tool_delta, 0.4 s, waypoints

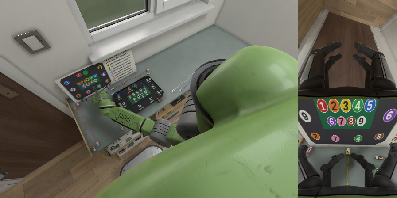R -346 683 428, -54 50 68, 78 0 62, 126, tips 18 -98 131, 18 103 128, -18 16 146, -18 -16 146. L -632 588 -47, -39 87 31, -61 0 -79, 30, tips 18 23 147, 18 -23 146, -18 -23 147, -18 23 147. Base. Camera 735, 0 87 49, 100 0 0

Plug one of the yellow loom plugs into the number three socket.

R499501506500500500500i500500500m500500500r500500500 Lt500500500i500500500m500500500r500500500 B500500500
